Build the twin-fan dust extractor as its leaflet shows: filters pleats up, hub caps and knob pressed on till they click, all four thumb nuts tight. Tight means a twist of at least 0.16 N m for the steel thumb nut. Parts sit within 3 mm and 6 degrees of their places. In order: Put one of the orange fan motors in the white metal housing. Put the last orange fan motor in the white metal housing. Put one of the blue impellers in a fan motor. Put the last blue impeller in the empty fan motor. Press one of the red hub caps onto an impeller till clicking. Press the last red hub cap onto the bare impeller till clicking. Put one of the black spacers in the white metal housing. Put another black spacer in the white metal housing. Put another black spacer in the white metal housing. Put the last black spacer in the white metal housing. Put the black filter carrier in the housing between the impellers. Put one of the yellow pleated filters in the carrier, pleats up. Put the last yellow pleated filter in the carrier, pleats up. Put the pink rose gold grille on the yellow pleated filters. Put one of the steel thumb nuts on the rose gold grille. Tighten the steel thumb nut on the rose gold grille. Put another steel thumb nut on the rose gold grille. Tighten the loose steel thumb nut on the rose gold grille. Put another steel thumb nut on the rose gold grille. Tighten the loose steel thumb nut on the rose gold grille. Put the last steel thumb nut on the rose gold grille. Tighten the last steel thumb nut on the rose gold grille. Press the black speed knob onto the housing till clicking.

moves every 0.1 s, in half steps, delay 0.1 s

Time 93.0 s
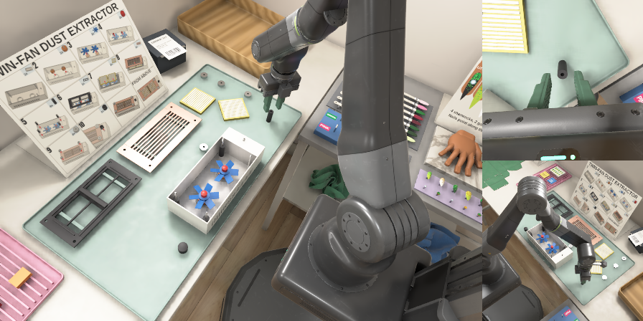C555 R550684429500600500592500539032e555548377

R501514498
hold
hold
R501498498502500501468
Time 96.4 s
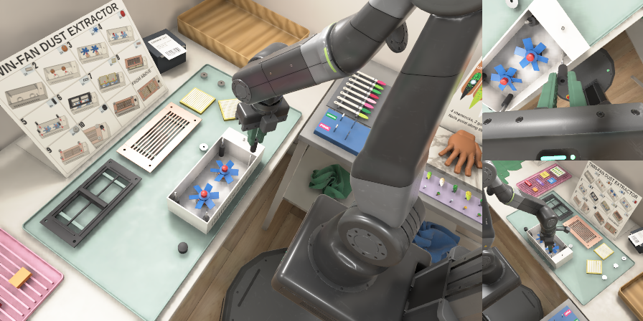C555 R532661378500600500592500539014e559527333

R500514500
R500526500499500502500
R500528500
R500522500
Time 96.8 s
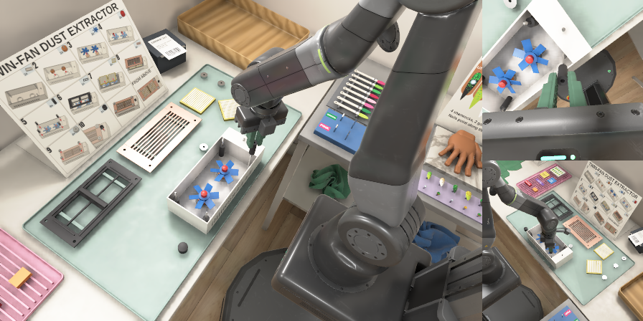C555 R531665378499600500592501539014e557528335

R501512498
hold
hold
hold
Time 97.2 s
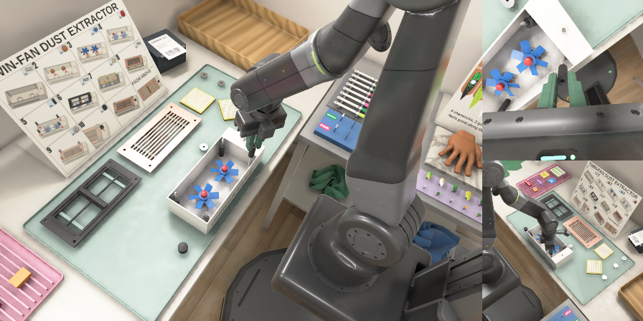C555 R531668378499600500592501539014e554529337

hold
hold
R499500502
hold
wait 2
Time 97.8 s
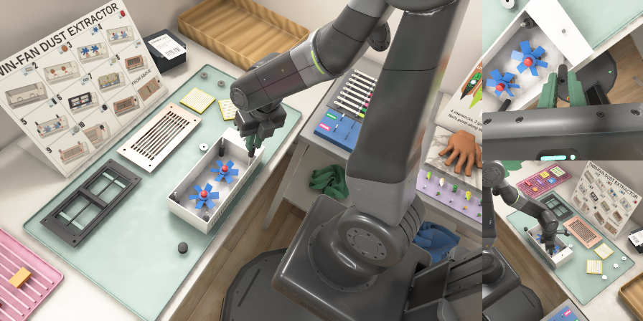C555 R531668379499600500592501539014e554529338

R503514499
R503530499
R500542500
R500542500
R501534498
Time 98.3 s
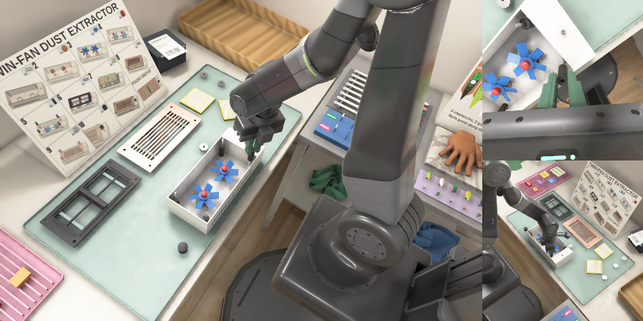C555 R531673379499600500592501539014e549532342

R501522498
R501510498
hold
hold
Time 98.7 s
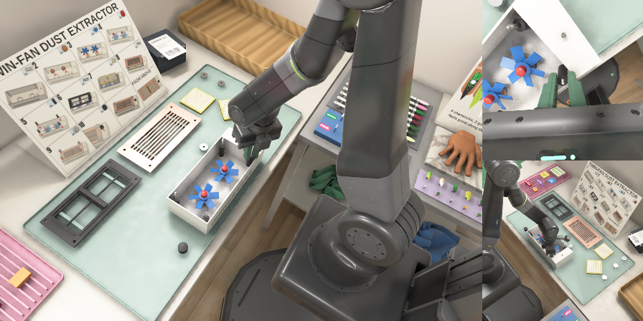C555 R531679379499600500592501539014e545535346

R500500500500500500510
hold
hold
hold
hold
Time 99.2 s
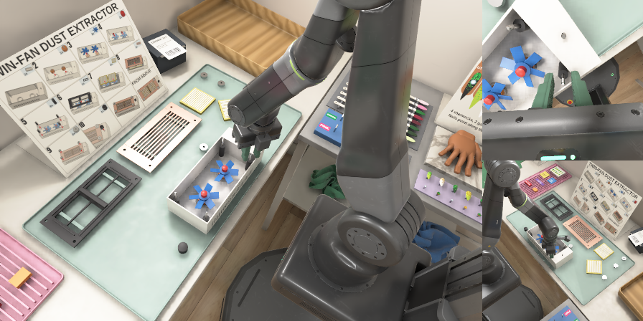C555 R531679379499600500592501539024e545535346

hold
hold
R503480499
R499460497500500500503
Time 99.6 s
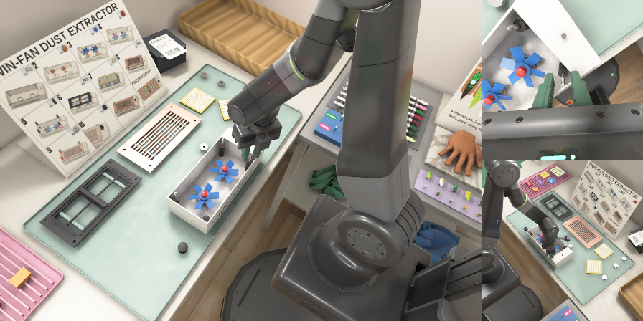C555 R531679379499600500592501539024e545535346

R487448493
R470450489500496500500
R445468482500492500500
R422488474500490500500
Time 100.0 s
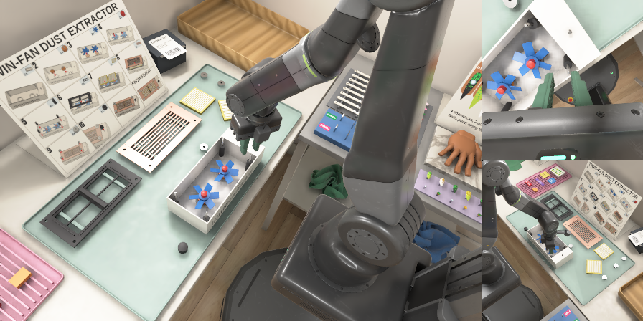C555 R528669378499600500592501540026e551530338

R406500471500488500500
R403506468500486500500
R403508468499484502500
R401506467499482502500
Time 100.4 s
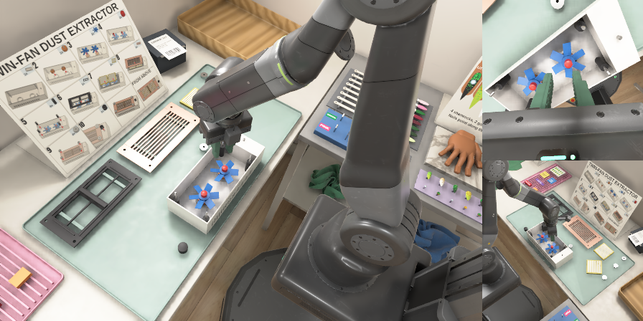C555 R509668372500600500588500548027e543532334

R401504469500480500500
R401506469500478500500
R403510468499478502500
R403512468499478502500
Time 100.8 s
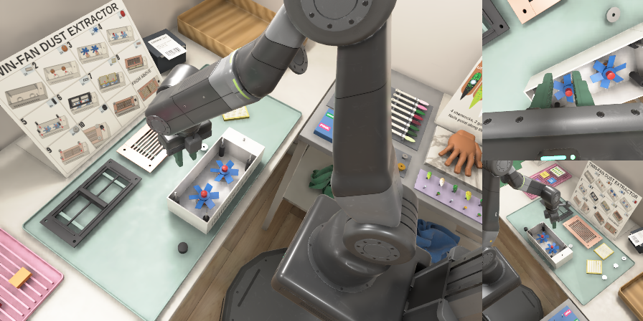C555 R487670365500600500579500561027e531537331

R403516470499480502500
R404520470500480500500
R407524469500480500500
R407524469499480502500
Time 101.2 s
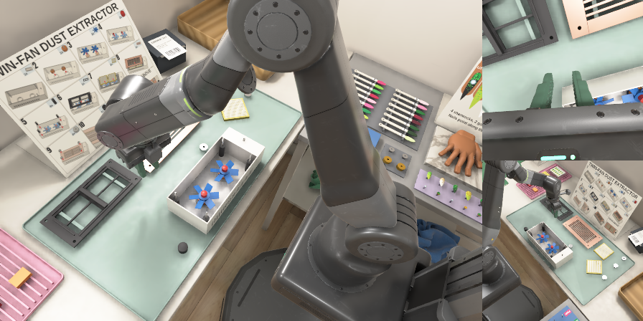C555 R465674358500600500569499573027e518545328

R408522472499482502500
R412520473499484502500
R426518476499486502500
R440514479500490500500
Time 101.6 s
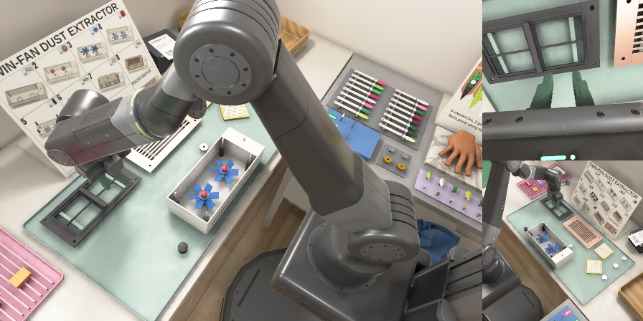C555 R445679352500600500558500581027e506556325

R456510486500494500500
R469506491499496502500
R487502495
hold
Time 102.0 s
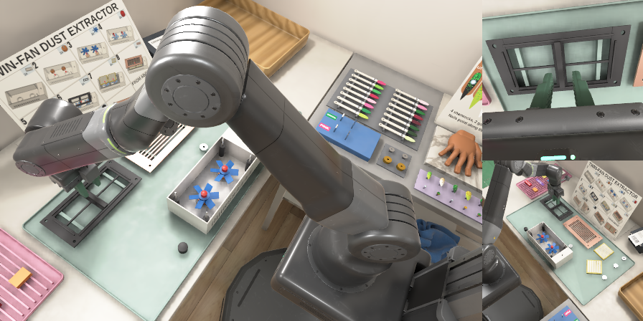C555 R434682349501600500553500585027e500562324

hold
hold
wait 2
R503496503
hold
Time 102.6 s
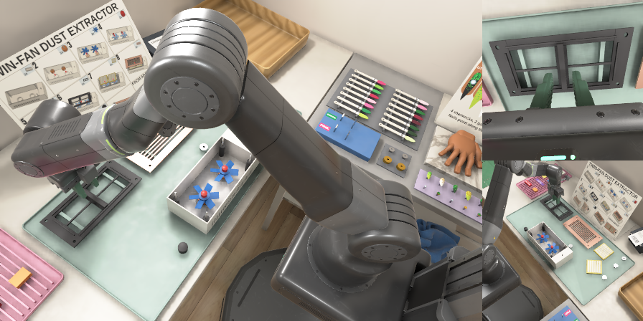C555 R434682348500600500553500585027e499562323

R504498501
hold
hold
R503512499
R501528496
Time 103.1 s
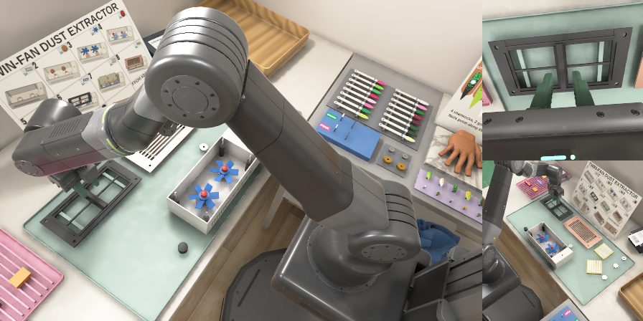C555 R434682349500600500553500585027e500562324

R503538497500498500500
R503538499
R503530499
R503522499
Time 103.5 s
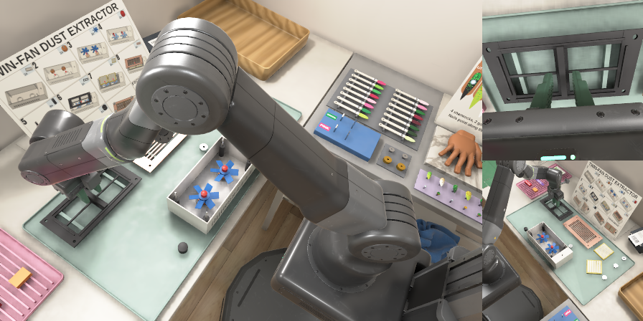C555 R434689348500600500553500585027e496566324

R502510501
hold
hold
R504498501500500500473
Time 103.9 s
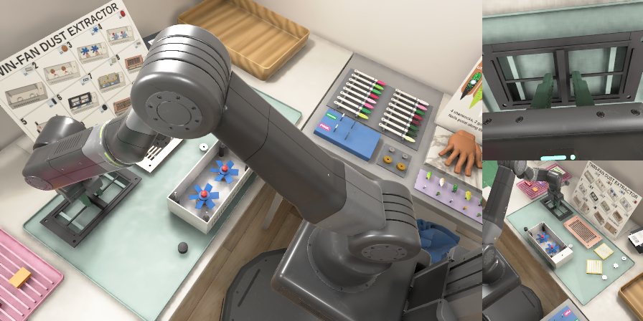C555 R434692348500600500553500585027e495568324

hold
hold
hold
hold
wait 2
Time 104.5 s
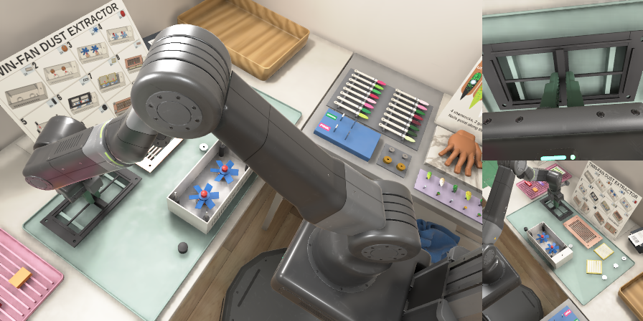C555 R434692348500600500553500585009e495568324

hold
R504478499
R508454501
R528432506
R545422510
R552420510
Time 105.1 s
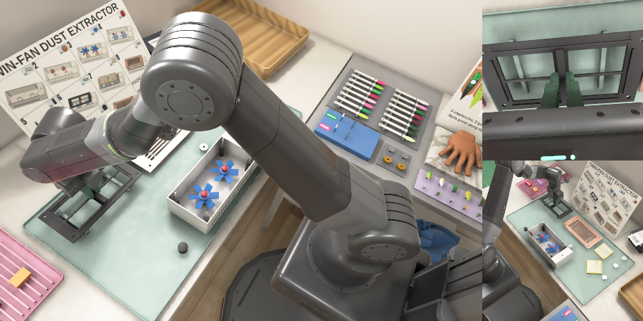C555 R437684349500600500553500585009e500562324

R550432509
R552456510
R561476513
R579490516
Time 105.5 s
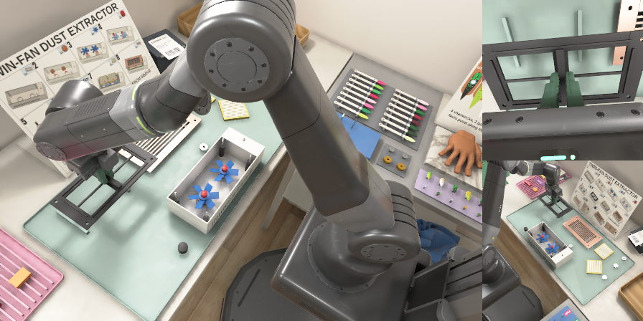C555 R447670351500600500552500585009e512550324

R598496518
R607498521
R609498522
R607498521
